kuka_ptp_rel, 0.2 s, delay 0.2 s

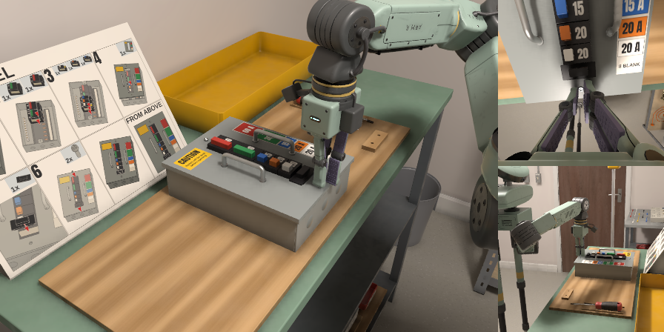R joints 74 109 -58 133 -54 98 77, 511 4 105, 0 0 -100, -18 -98 0, 8. Torso joints 581. Base. Camera 300 608 548, 42 -71 -56, -86 -50 0

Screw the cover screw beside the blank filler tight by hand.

PTP_REL {A1 -0.12, A2 0.63, A3 -0.23, A4 -0.31, A5 0.18, A6 -0.35, A7 22.81}
